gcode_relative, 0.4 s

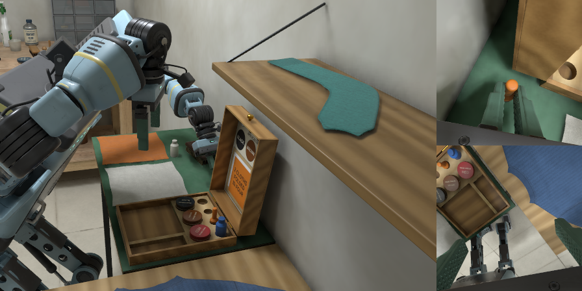R 432 -249 399, 0 0 -100, 0 -100 0, 110. L 573 176 69, 37 -52 -77, -82 -57 -1, 13. Base. Camera 621 -1094 799, -4 90 -44, 100 7 6

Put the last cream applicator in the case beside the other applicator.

T2 G91 G1 X-47.4 Y-11.4 Z27.5 A-0.1 B-0.2 C4.5 S9.8
